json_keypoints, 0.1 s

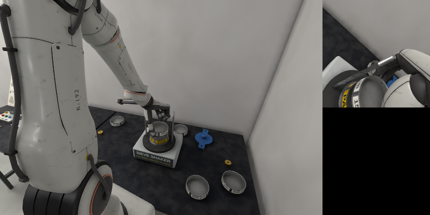R 552 80 180, -1 -21 -98, 100 6 -2, 94, tips 22 9 177, 34 124 178, 9 124 178, -14 61 79, -31 60 72. Base. Camera -13 -227 671, 77 39 -50, 45 -89 0
{"arm": {"points": [552.5, 105.7, 297.0, 494.6, 76.6, 181.0, 608.5, 83.4, 178.6], "thumb": [21.9, 8.7, 176.7], "index": [33.9, 124.0, 178.4], "middle": [9.1, 124.2, 178.1], "ring": [-14.0, 61.1, 79.4], "little": [-31.2, 59.6, 72.2]}, "base": [0.0, 0.0, 0.000]}

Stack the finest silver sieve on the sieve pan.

{"arm": {"points": [553.0, 105.5, 289.6, 503.6, 77.4, 172.9, 602.5, 83.7, 171.6], "thumb": [22.0, 26.5, 176.0], "index": [33.1, 117.8, 178.5], "middle": [8.9, 113.4, 177.0], "ring": [-14.1, 61.5, 79.0], "little": [-30.6, 59.5, 72.3]}}
